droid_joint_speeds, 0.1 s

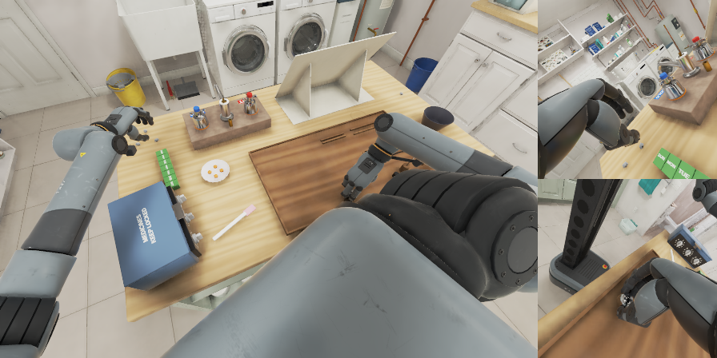R joints -50 54 29 113 100 -86 -104, 191 -478 29, 0 -1 -100, 3 100 -1, 21, tips 16 28 123, 25 66 124, 6 65 124, -13 41 60. L joints 51 14 -42 65 48 -29 -5, 744 -79 148, 33 -33 -88, -62 63 -47, 32, tips 17 -23 124, 26 -71 125, 6 -71 124, -15 -71 121. Torso joints 772. Base. Head -40 57. Camera 104 -46 634, 42 -36 -83, -65 -76 0

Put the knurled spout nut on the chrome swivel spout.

[0.05, 0.06, 0.20, 0.18, 0.12, -0.01, 0.46, 0.93, 0.000, 0.000, 0.000, 0.000, 0.000, 0.000, 0.000, 0.000, 0.000, 0.000, 0.000, 0.000, 0.00, 0.00, 0.00, -0.01, 0.01, 0.00, -0.01, 0.67, 0.000, 0.000, 0.000, 0.000, 0.000, 0.000, 0.000, 0.000, 0.000, 0.000, 0.000, 0.000, 0.000, 0.000, 0.000, 0.00, 0.00, 0.00]
